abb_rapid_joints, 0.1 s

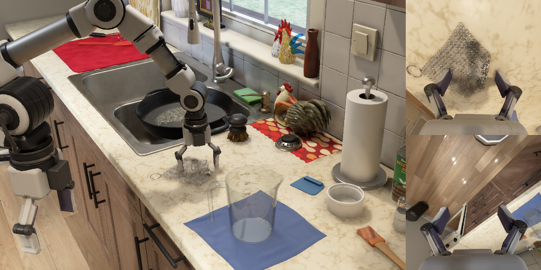R joints 151 0 94 0 -56 0, 564 -247 264, 0 0 -100, 0 100 0, 96. L joints 120 18 84 -15 -36 -68, 608 382 12, 0 0 -100, 90 44 0, 89. Torso joints 720. Camera 1001 -791 759, -27 84 -46, 96 28 -5
T_ROB_R: MoveAbsJ [150.7,0.0,94.0,0.1,-56.4,-0.1], vmax, fine, tool0;
T_ROB_R: g_MoveTo 96.0;
T_ROB_L: MoveAbsJ [119.8,17.6,83.5,-14.6,-35.8,-67.6], vmax, fine, tool0;
T_ROB_L: g_MoveTo 88.8;
Set_torso [719.8];

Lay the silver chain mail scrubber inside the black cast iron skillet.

T_ROB_L: MoveAbsJ [119.2,17.6,83.6,-14.6,-35.2,-67.7], vmax, fine, tool0;
